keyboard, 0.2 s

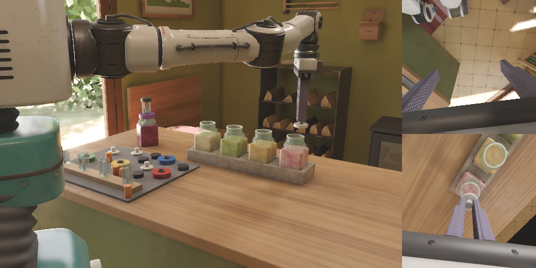R 286 252 1095, 0 100 0, 14 0 99, 15. L -668 149 839, 0 100 0, -94 0 -34, 128. Base. Camera 439, 0 27 96, 100 0 0

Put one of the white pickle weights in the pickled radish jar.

R> x4
